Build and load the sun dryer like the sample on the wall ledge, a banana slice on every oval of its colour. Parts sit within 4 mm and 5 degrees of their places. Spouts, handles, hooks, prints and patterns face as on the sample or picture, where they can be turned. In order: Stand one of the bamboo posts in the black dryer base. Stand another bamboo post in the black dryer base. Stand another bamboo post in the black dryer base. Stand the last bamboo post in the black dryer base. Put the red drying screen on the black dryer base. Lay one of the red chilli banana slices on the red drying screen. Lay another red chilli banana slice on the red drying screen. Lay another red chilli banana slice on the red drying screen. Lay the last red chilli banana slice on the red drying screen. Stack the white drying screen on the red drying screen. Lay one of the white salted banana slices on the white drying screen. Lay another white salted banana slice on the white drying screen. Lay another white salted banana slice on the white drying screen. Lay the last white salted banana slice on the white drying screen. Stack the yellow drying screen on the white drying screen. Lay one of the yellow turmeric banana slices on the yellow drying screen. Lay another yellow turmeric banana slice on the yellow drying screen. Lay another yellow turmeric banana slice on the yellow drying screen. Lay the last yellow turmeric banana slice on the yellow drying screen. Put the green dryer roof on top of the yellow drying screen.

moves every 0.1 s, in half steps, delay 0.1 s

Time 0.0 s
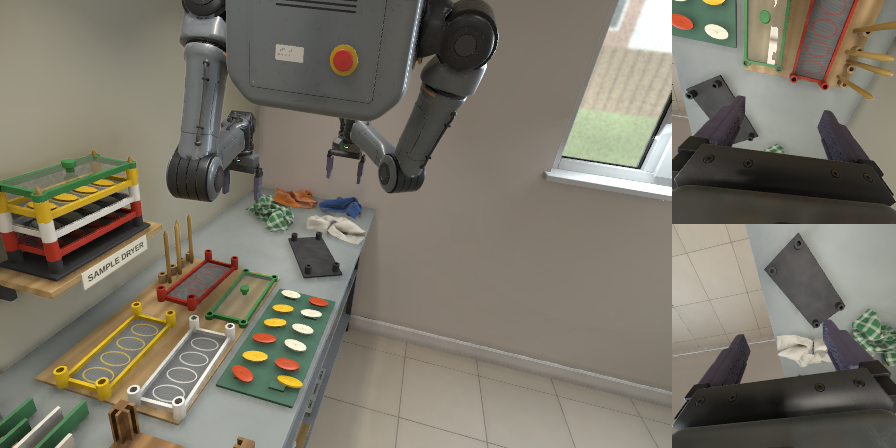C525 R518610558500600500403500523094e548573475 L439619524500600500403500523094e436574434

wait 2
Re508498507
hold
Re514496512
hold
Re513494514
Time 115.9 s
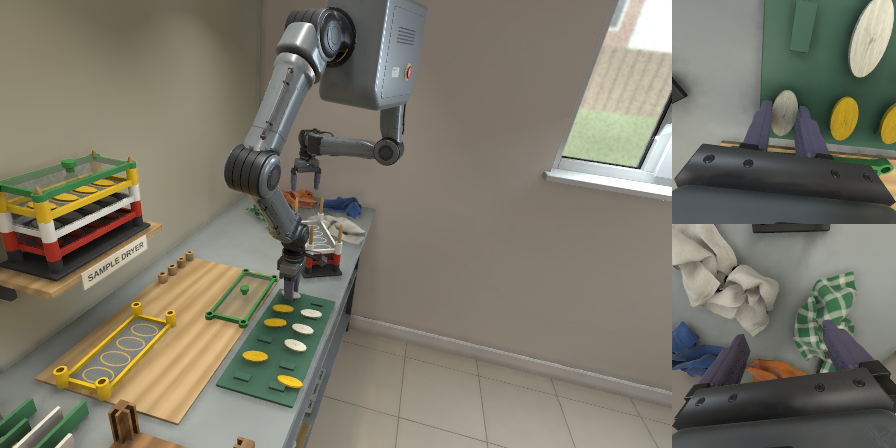C525 R482650632500600500411500455094e557587589 L484686497501600500472500404031e464568436

L487442555500490500500
L486444578500484500500
L483444591500482500500
L483448591500482500500
L485456594500482500500
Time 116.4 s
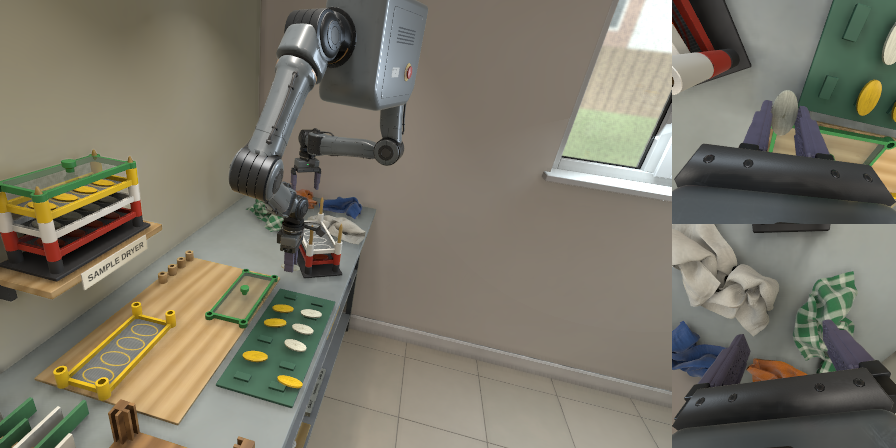C525 R482649632500600500411500455094e557587589 L480671518500600500486500401031e468573440

L491464601500482500500e550548566
L499472603500480500500e549548578
L504478605500480500500e544542585
L513484604500480500500e533534589
L521490602500480500500e519526590
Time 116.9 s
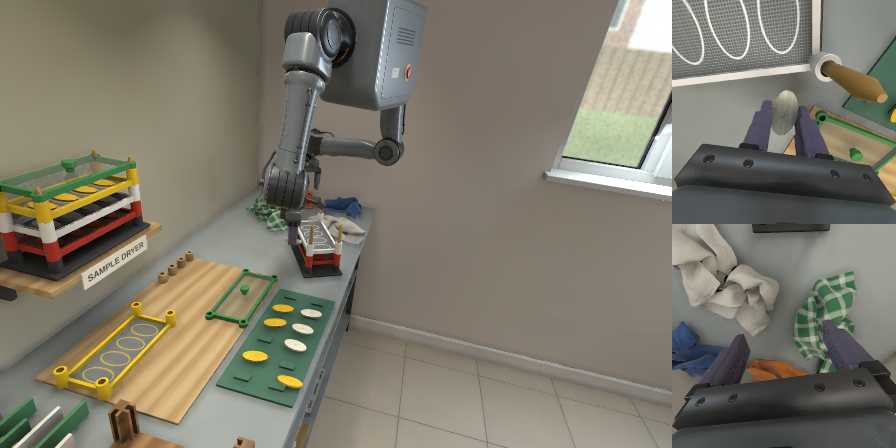C525 R482649632500600500411500455094e557588590 L480664546501600500505500400031e481585462

L528490601500480500500e511520592
L530490602500482500500e507514592
L532492601500480500500
L536496599500480500500
L532506588501482502500
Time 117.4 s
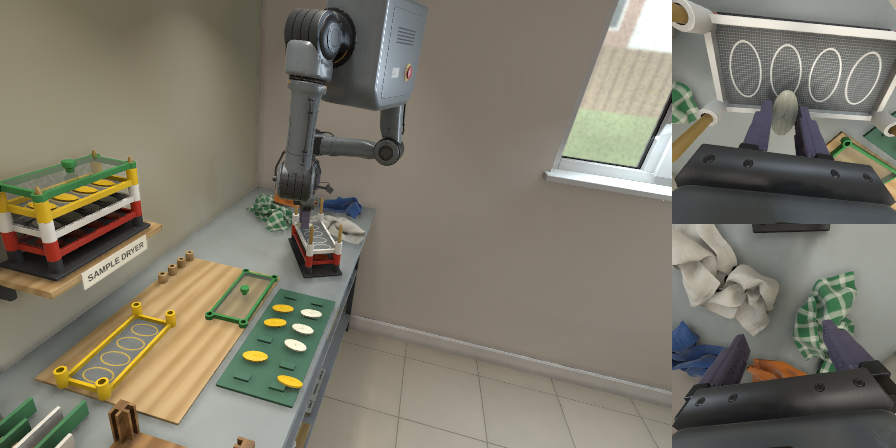C525 R482650632500600500411500455094e557587589 L490662577501600500525499403031e483588487

L523520572501486502500
L512530539500492500500
L505530513
L500518500
L500506500502500499500
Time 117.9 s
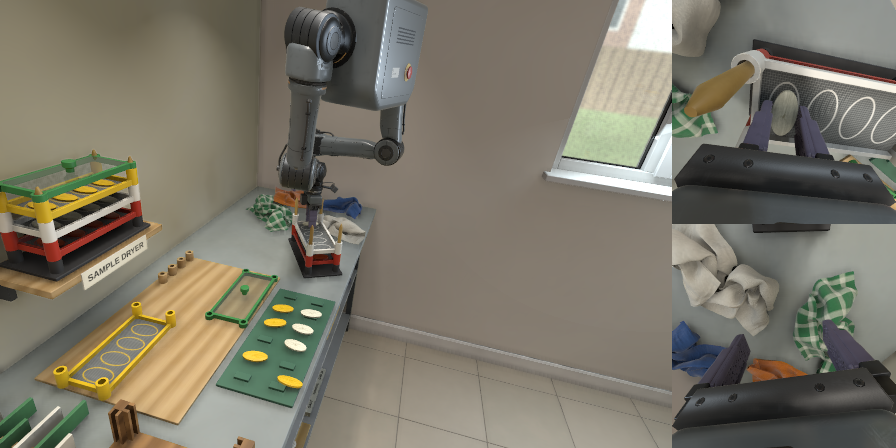C525 R482650632500600500411500455094e557587589 L492668584500600500530500405031e483587499

L500500500
hold
hold
hold
L501506502501500502500
L501514502
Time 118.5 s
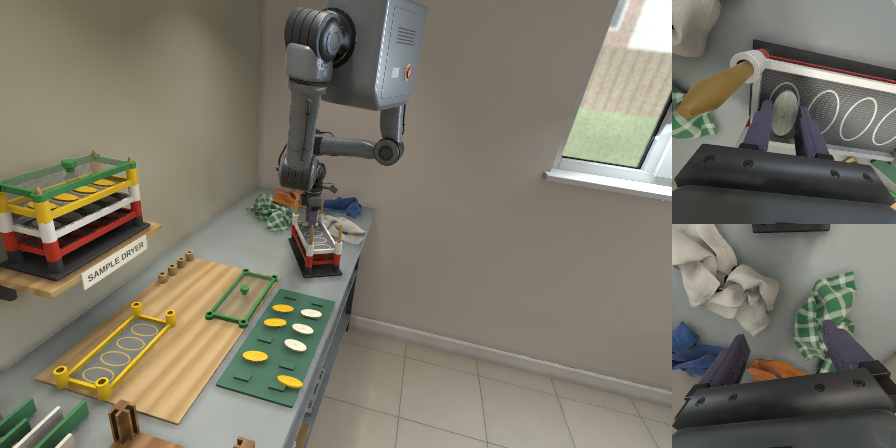C525 R482649632500600500411500455094e557587589 L492668584501600500530500405031e482587499

L498512501
L500508500500500500506
hold
hold
hold
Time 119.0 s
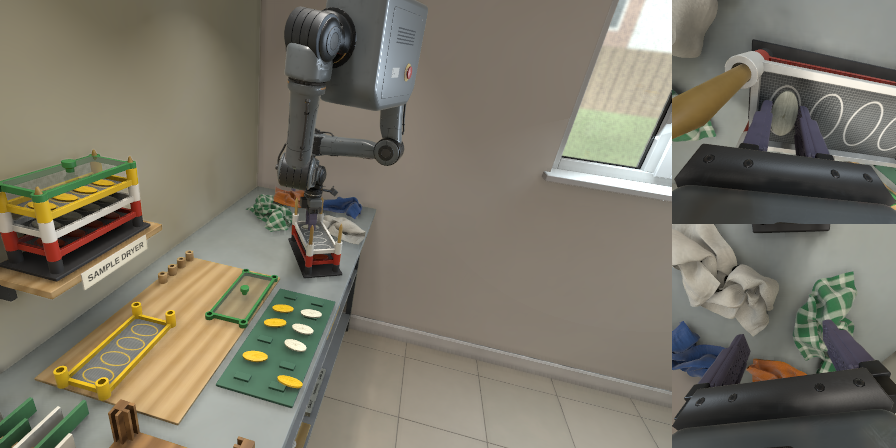C525 R482650632500600500411500455094e557587589 L492670584500600500530500405031e482587500

hold
hold
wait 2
L497472495
L492448486
L484456454500504500500
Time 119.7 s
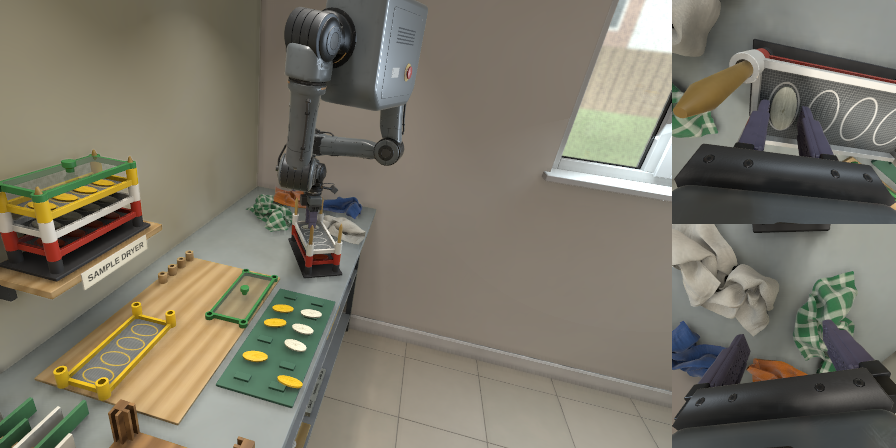C525 R482649632500600500411500455094e557587589 L491665583500600501530501405037e483587496

L474478419498510501500
L466496400498512501500
L465506398500510500505e490494405
L468510399500508500500
L470514398500508500500
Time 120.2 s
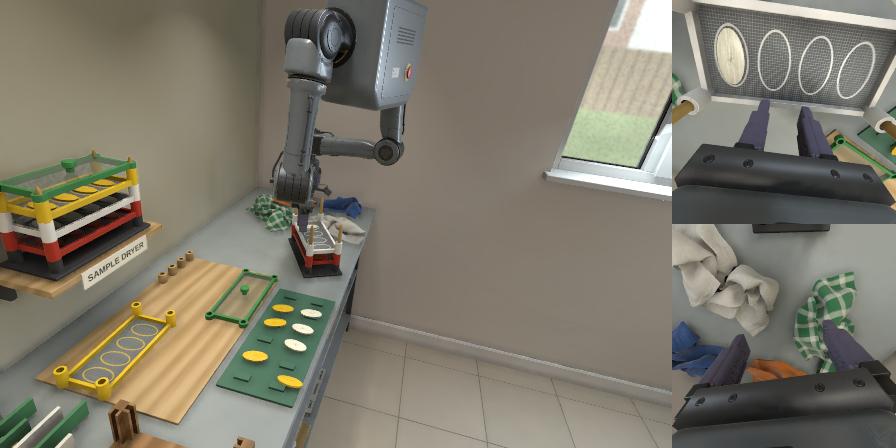C525 R482649632500600500411500455094e557587589 L483663558500600501522501402041e481587471

L479516398500510500500
L486514398500512500500
L495514398498510501500e470466416
L506514397498510501500e459460420
L517516397500510500500e455454425
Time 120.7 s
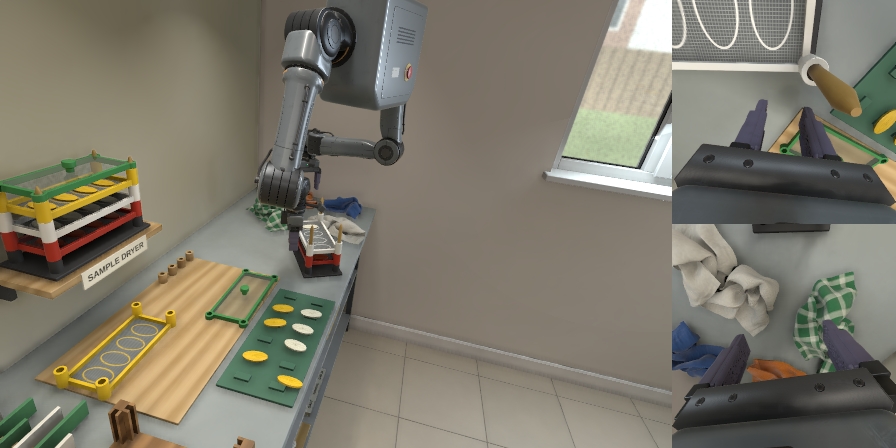C525 R482650632500600500411500455094e557587589 L481667527499600501511501401042e474578447

L527518399499508498500e455452433
L535522401499508498500e457454446
L538526407500510500500e465458456
L539528408500510500500
L538528407500510500500
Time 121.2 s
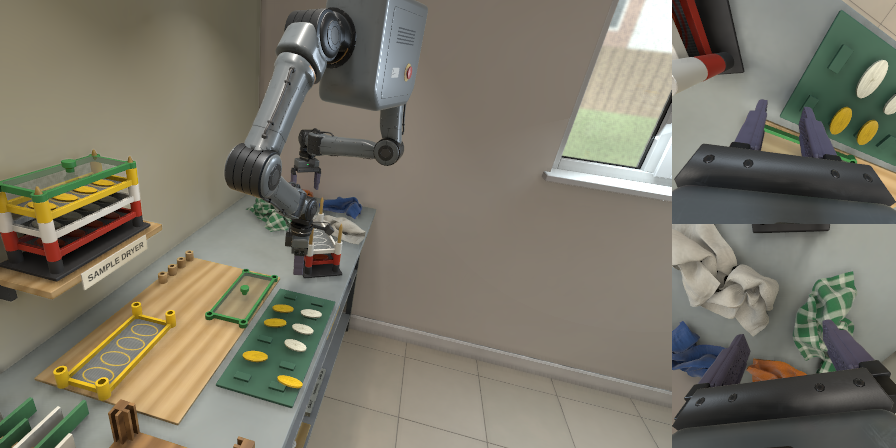C525 R482649632500600500411500455094e557587589 L490673503500600500503500400042e464566433

L538528407500510500500
L539528408500510500500
L538526415500508500500
L533522427498506501500e505490488
L522522449498506501500
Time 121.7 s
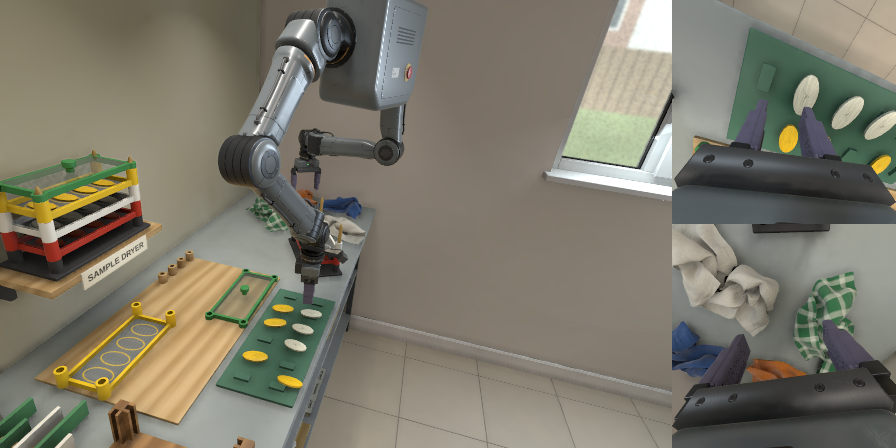C525 R482650632500600500411500455094e557587589 L500680479500600500495500400042e465561426

L510522472
L505514488
hold
hold
hold
L501510502502504499500
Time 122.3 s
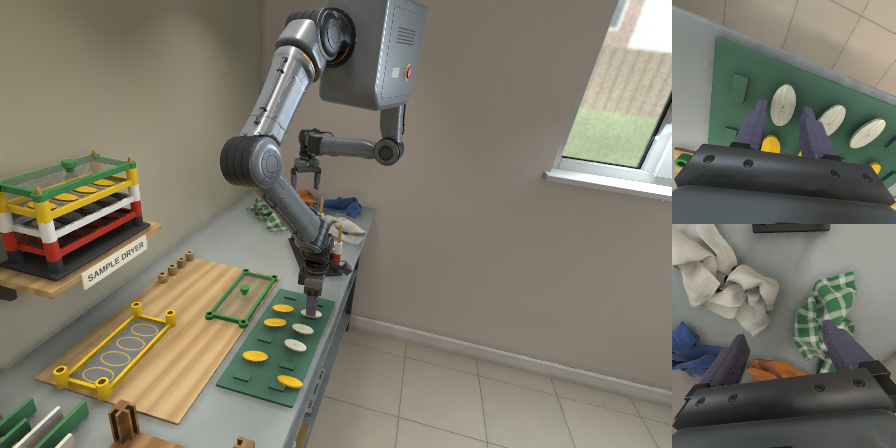C525 R482650632500600500411500455094e557587589 L501683475500600500493500400042e466561427

L501522502502506499500
L501522502
L501516502500500500488
L500508500
hold
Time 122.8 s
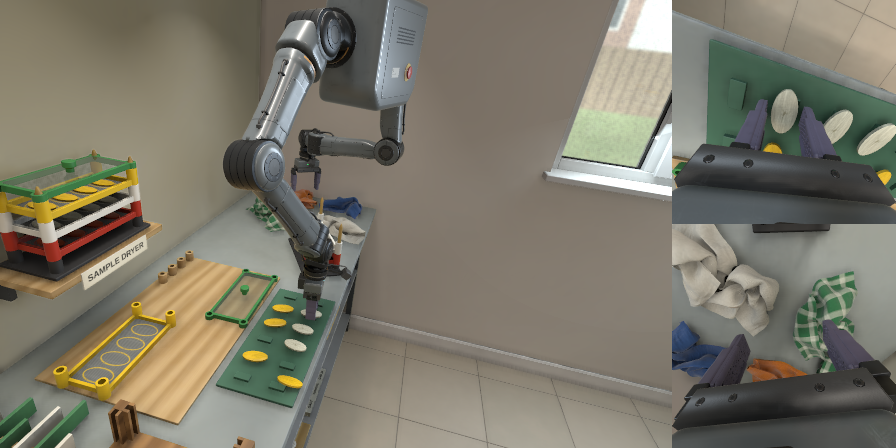C525 R482649632500600500411500455094e557587589 L502688475500600500491500400042e467564429

L500502500
hold
hold
L494478515500498500500
L484456534500496500500
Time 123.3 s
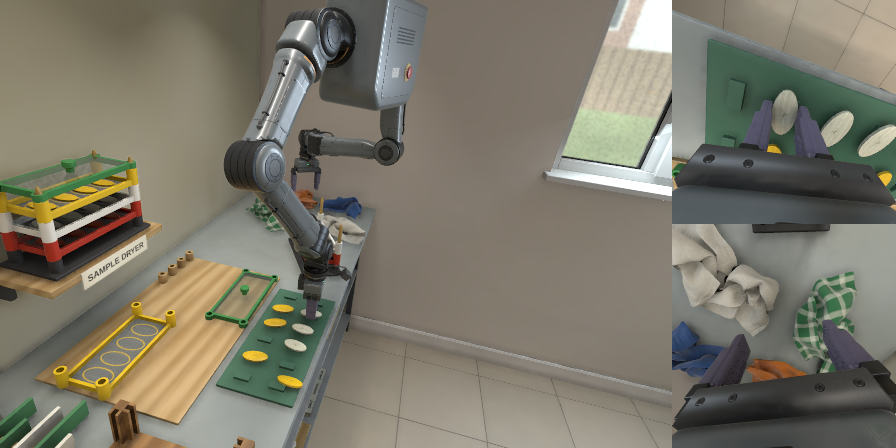C525 R482650632500600500411500455094e557587589 L501686476500600500491500400031e467563428

L468454558500494500500
L458462582500492500500e481506515
L455468593500490500500e486516524
L455468593500490500500e495520525
L457468592500488500500e504526528
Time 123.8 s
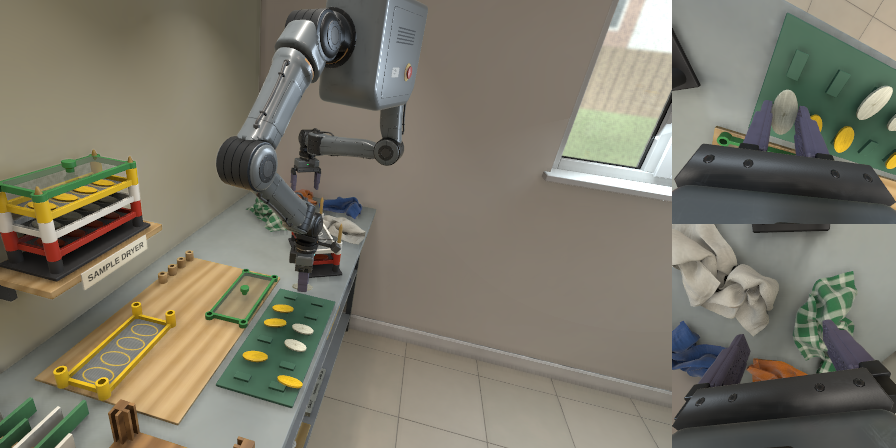C525 R482649632500600500411500455094e557587589 L491675498500600500499500400031e463565431

L456470595500488500500
L457470596500488500500
L458472595500488500500
L464478597500490500500
L470482600500490500500
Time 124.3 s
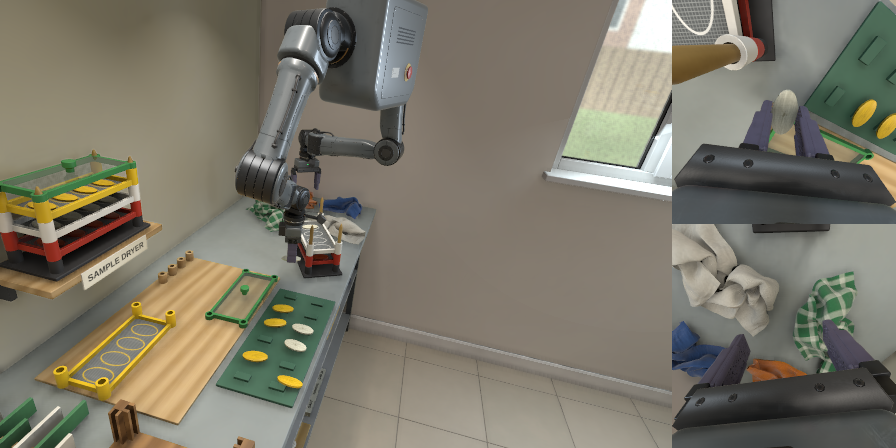C525 R482650632500600500411500455094e557587589 L479667524500600500510500401031e471576444

L479484605500488500500
L493488604500488500500e529540591
L515490603500490500500e513532591
L534492600500490500500
L554496591500488500500
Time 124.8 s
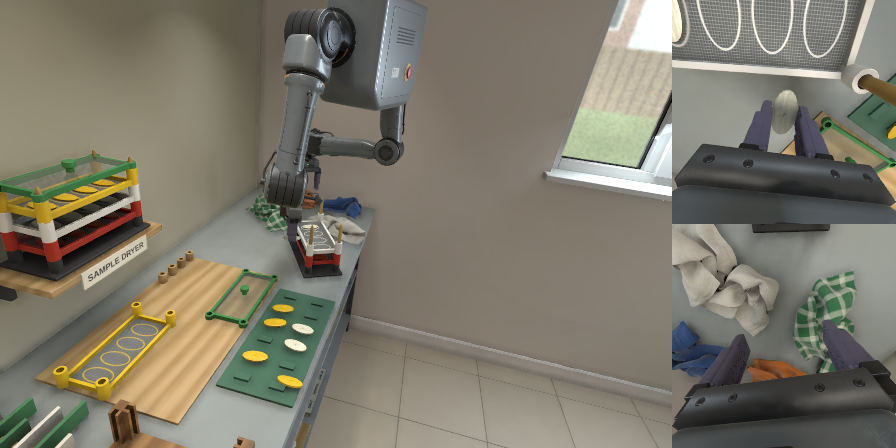C525 R482649632500600500411500455094e557587589 L480664553500600500521500402031e479586468

L564500584500488500500
L562504573501490502500
L557506563501492502500
L538514541
L520520521
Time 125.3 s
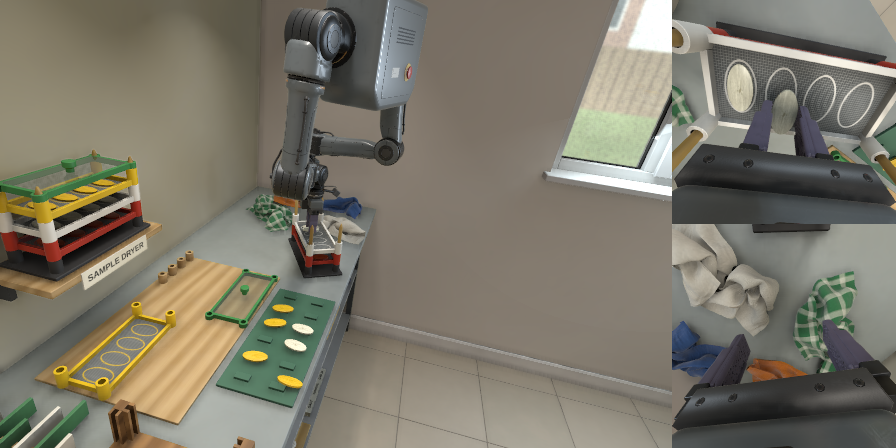C525 R482649632500600500411500455094e557587589 L495666571499600500529500404031e481588486

L507516505
hold
hold
hold
L500506500499498498500
L500510500
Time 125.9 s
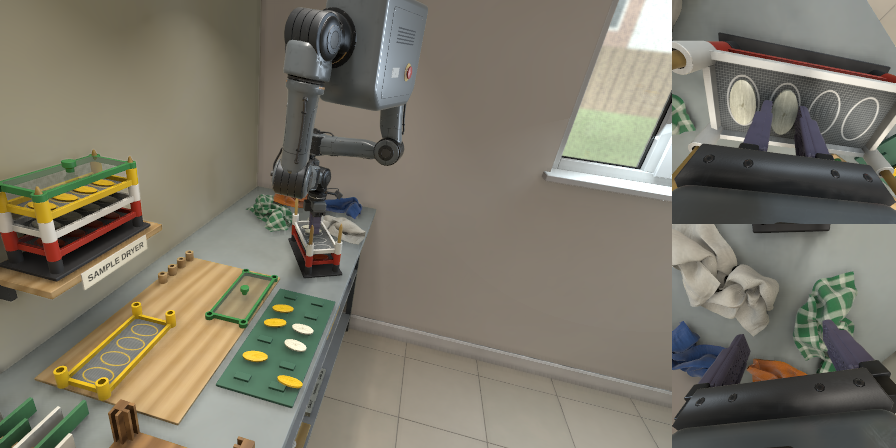C525 R482649632500600500411500455094e557587589 L496668572499600500529500404031e481588487

L501510502
L500508500502500499506
L500504500
hold
hold
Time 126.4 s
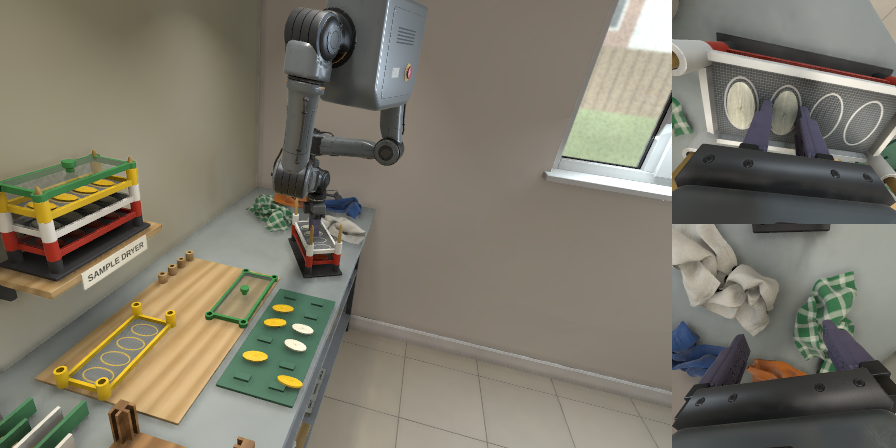C525 R482650632500600500411500455094e557587589 L496670572500600501530500405031e481588488

hold
hold
hold
hold
L495472491
L488448477500502500500
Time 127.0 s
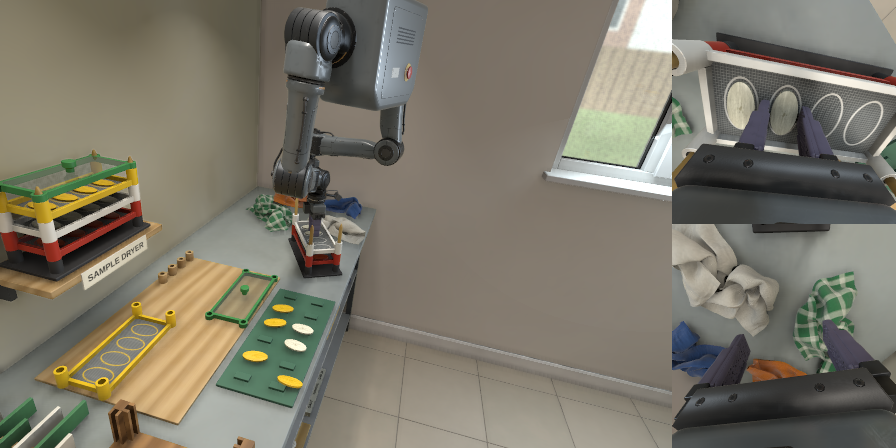C525 R482649632500600500411500455094e557587589 L496668571500600501530501405037e481588486

L471458447498508501500
L454478420498516501500e497494422
L449490405500518500500e496488413
L449494402500516500505e498482412
L460502401500516500500e492476413
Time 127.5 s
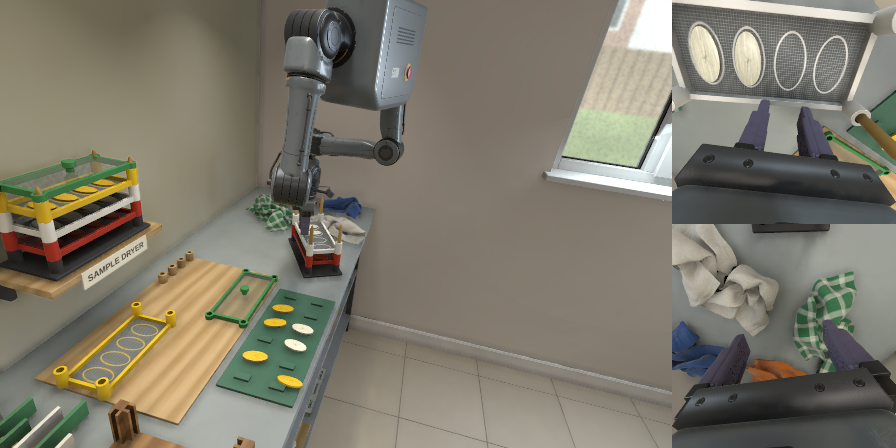C525 R482649632500600500411500455094e557587589 L485661551501600501518500402037e481586465

L467512397498516501500e481470415
L479520395498516501500e464464417
L494524396500516500500e447456419
L505526395500516500500e439448426
L512524396500514500500e441444434
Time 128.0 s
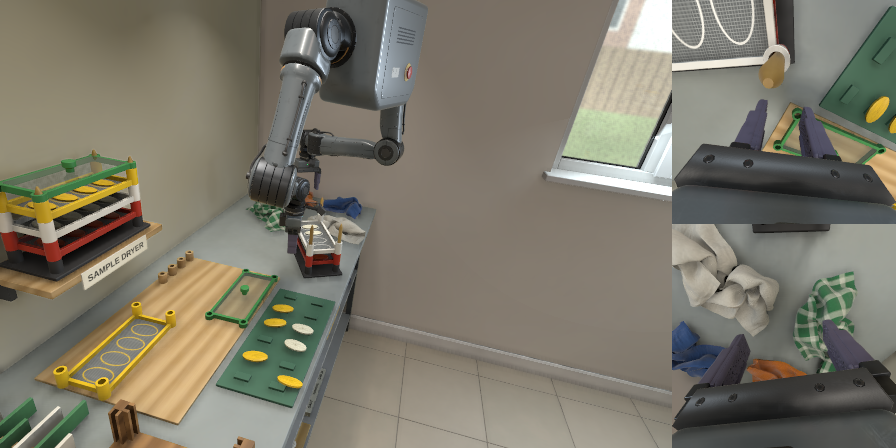C525 R482649632500600500411500455094e557587589 L481666522500600500502500400042e470574442

L519524396500514500500e448444442
L522526397500516500500
L524526398500516500500
L529524398500516500500
L529524398500516500500
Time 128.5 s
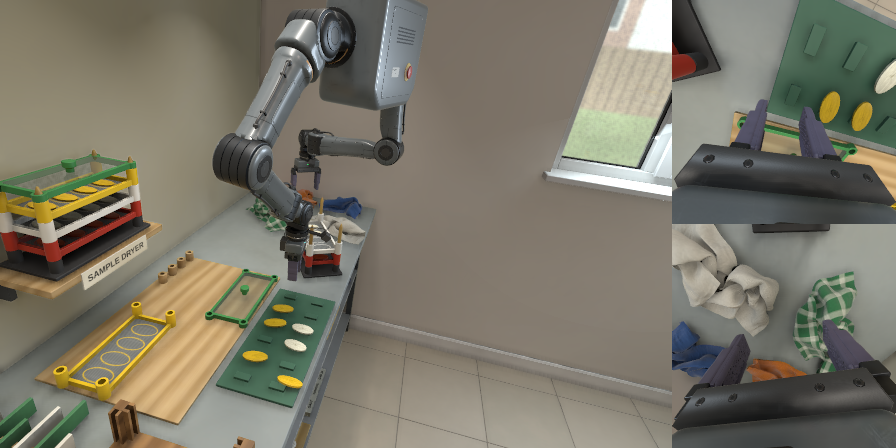C525 R482649632500600500411500455094e557587589 L487673493500600500487500401042e460561428

L527524399500516500500
L527526399501516502500
L528526401501516502500
L527524408500514500500e503484485
L523522421500512500500e501490490
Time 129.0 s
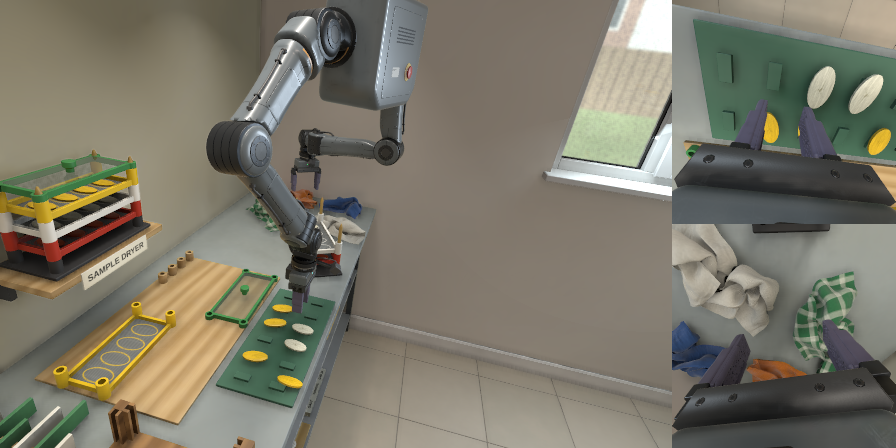C525 R482650632500600500411500455094e557587589 L494680466500600500473500404042e461553422

L513522445500508500500
L510520467500504500500
L504512486
hold
hold
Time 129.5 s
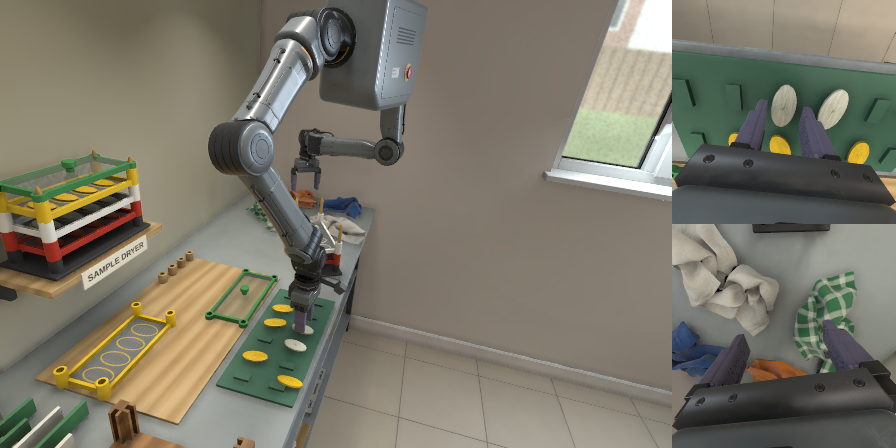C525 R482649632500600500411500455094e557587589 L496684457499600501469500405042e462554421

hold
L501512502499502498500
L501524502499502498488
L502524504
L501518502
hold
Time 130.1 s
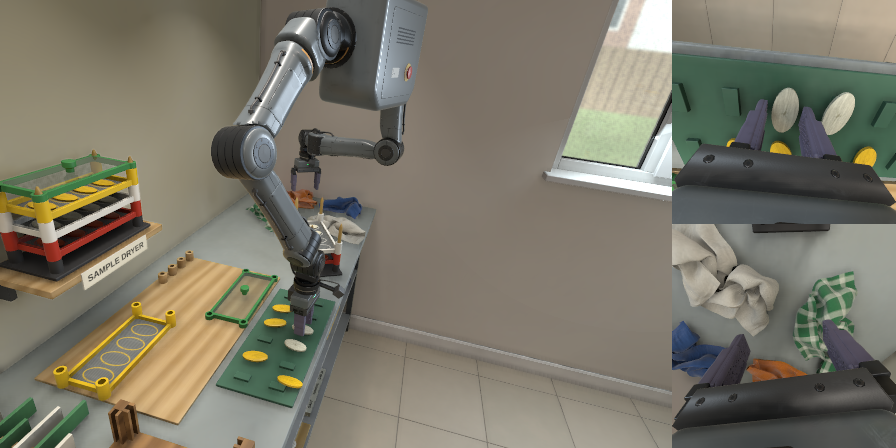C525 R482649632500600500411500455094e557587589 L497688458500600500468500405042e464557423

L500502500
hold
hold
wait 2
L496478514
L489458531500496500500
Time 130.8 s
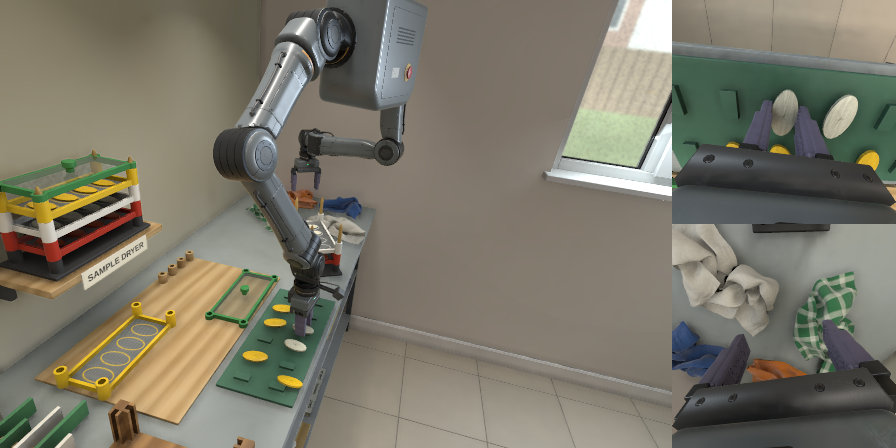C525 R482650632500600500411500455094e557587589 L497687459500600500468500405031e463556423

L478458560500490500500
L470468587500486500500
L468474601500484500500
L468476600500484500500e487522526
L467476595500484500500
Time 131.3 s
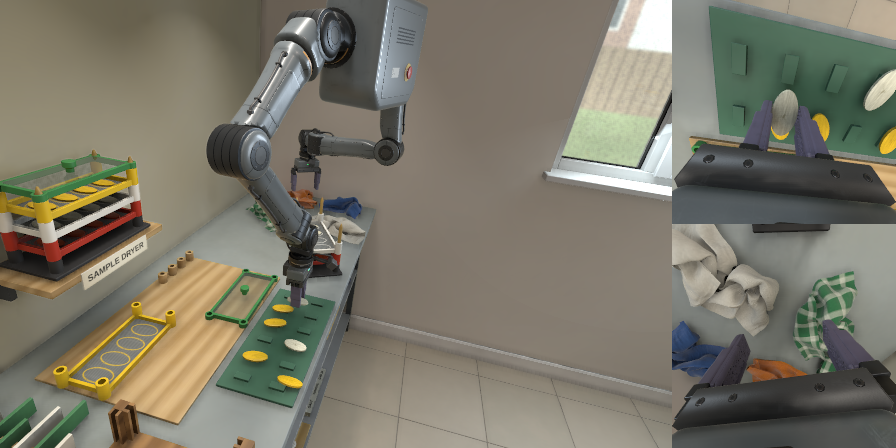C525 R482650632500600500411500455094e557587589 L489677481500600500480500402031e460557425

L467478598500484500500
L468478597499484498500
L471476598500484500500
L470476596500484500500
L473476597500486500500e521546552
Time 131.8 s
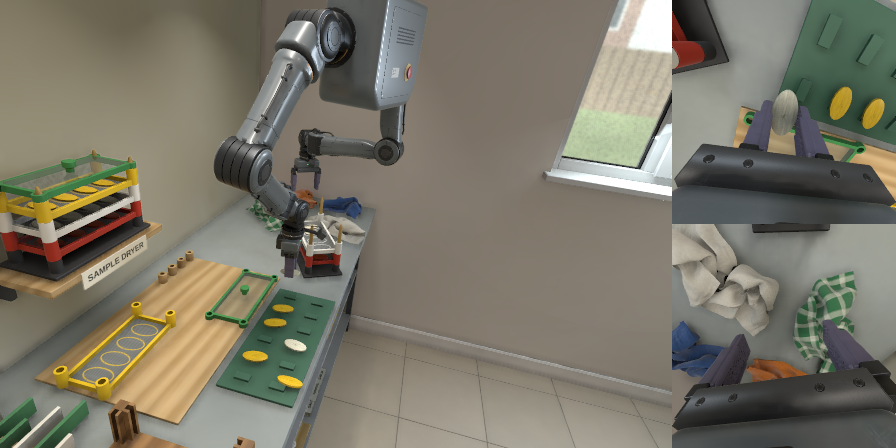C525 R482650632500600500411500455094e557587589 L480671508500600500496500400031e462567435

L474478598500486500500e528550560
L476480602500484500500e539554568
L486480601500482500500e548554576
L500482600500482500500e548546581
L524488594500484500500e540536578
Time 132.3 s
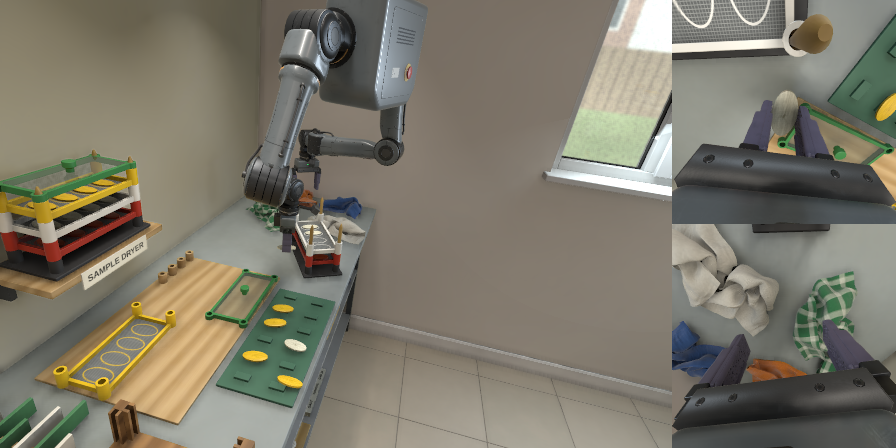C525 R482649632500600500411500455094e557587589 L475665536500600500512500401031e473581454

L548492588500484500500e528528573
L567496577500484500500e516520564
L576498565500486500500e508514557
L580502550500486500500
L570506537500486500500
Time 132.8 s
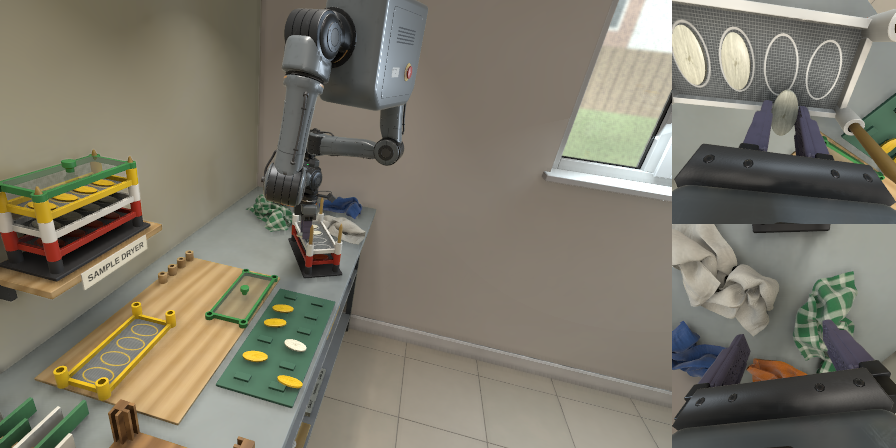C525 R482649632500600500411500455094e557587589 L493664556500600500526500403031e478587472

L547514524
L521520514
L506516503
hold
hold
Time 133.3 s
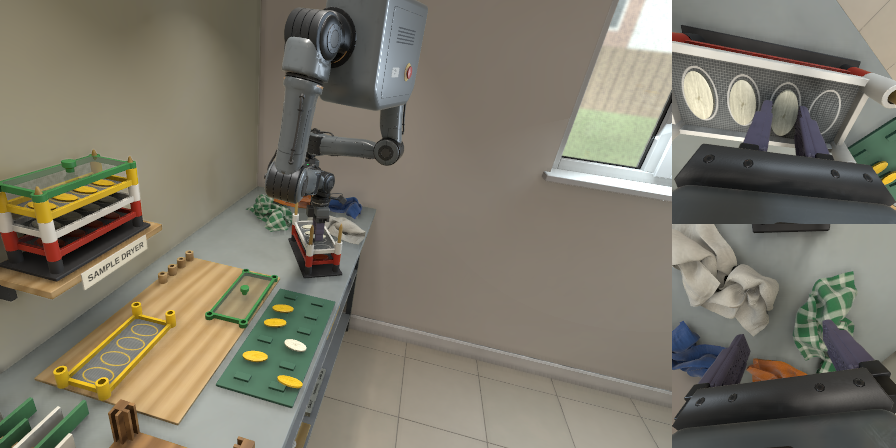C525 R482650632500600500411500455094e557587589 L500668559500600500529500404031e478587477

hold
L500506500500498500500
L500510500
L501510502
L500508500500500500506
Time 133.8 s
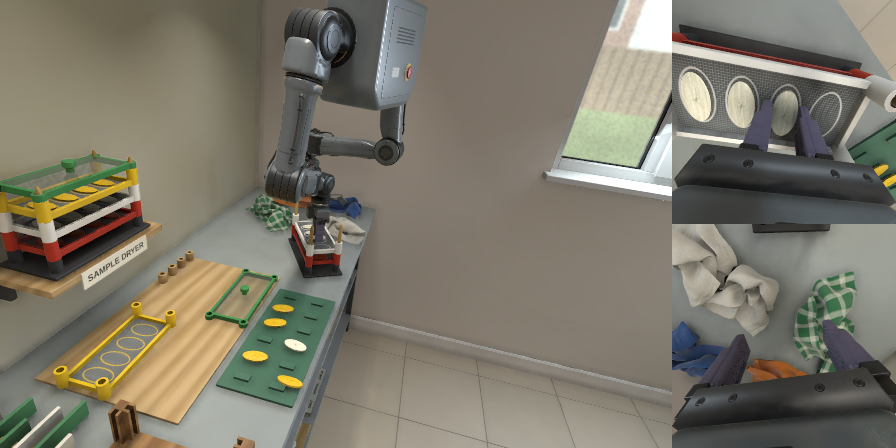C525 R482650632500600500411500455094e557587589 L500670560500600500530500405031e477587478

hold
hold
hold
hold
hold
L484480500500502500500
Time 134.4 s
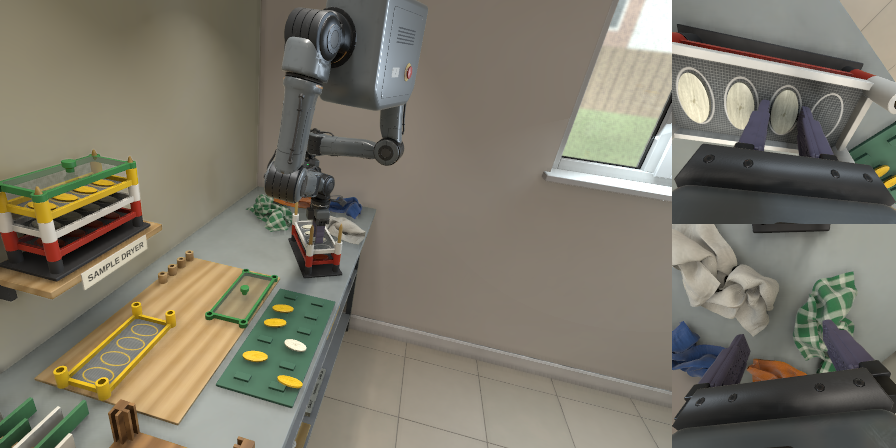C525 R482650632500600500411500455094e557587589 L500670559501600500530500405037e477587478

L465460498500504500500
L434470488500510500500
L414488472500516500500
L422498444500518500500e484490450
L451504418500516500505
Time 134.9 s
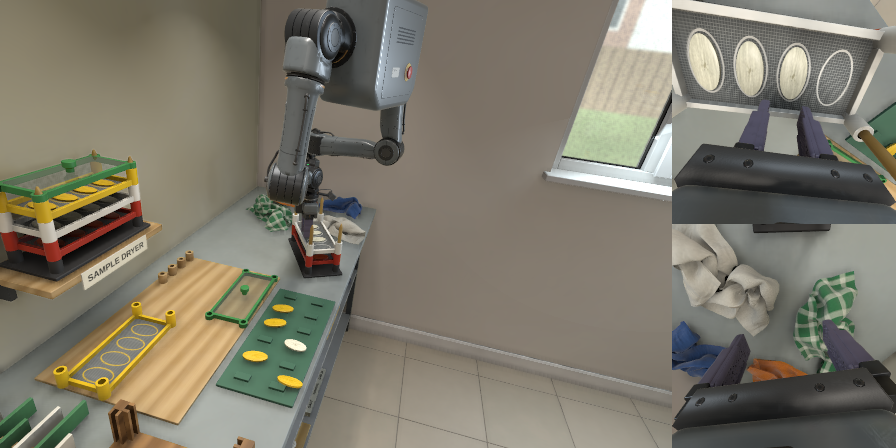C525 R481649632500600500411500455094e557587589 L483664553501600500519500402037e478586469

L478508401500516500500
L497512394500516500500
L507514396500516500500
L510516397500516500500e439452426
L512518396500514500500e437446434
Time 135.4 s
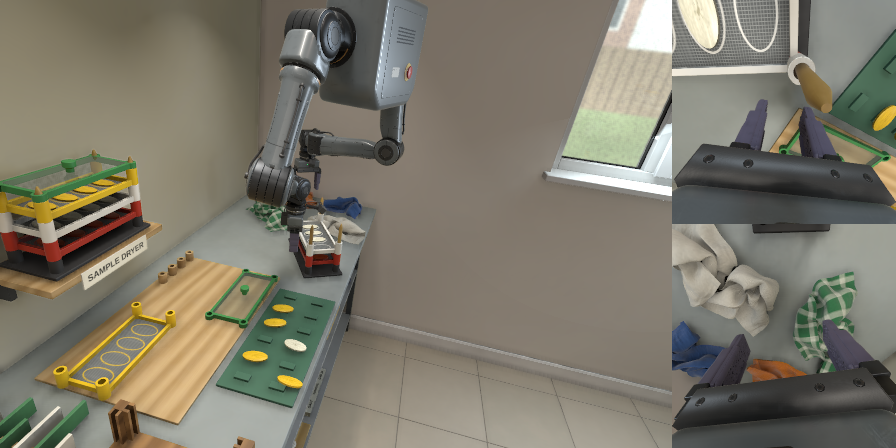C525 R482650632500600500411500455094e557587589 L481667528501600500506500400042e466576446

L513518393500514500500
L515518394500516500500
L516518396500516500500
L514518397500516500500
L514518397500516500500
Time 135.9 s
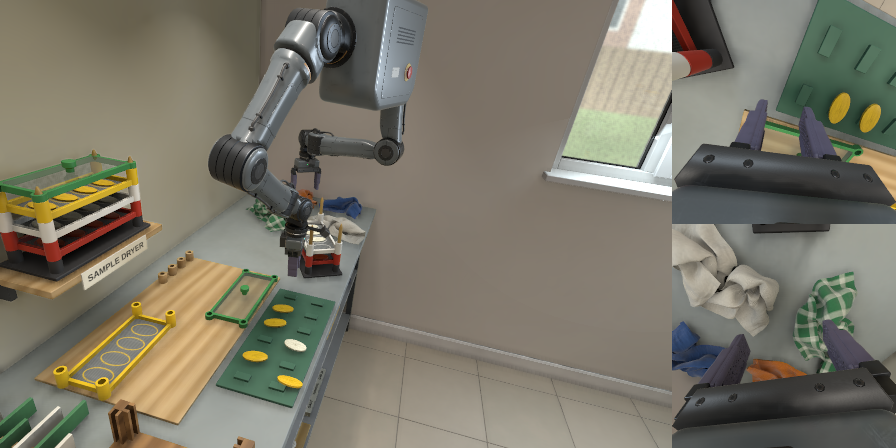C525 R482649632500600500411500455094e557587589 L485672498501600500491500400042e456561431

L514518397500516500500e489460467
L516518396500516500500e491464471
L513518395500516500500
L515518394500516500500
L514518397500516500500
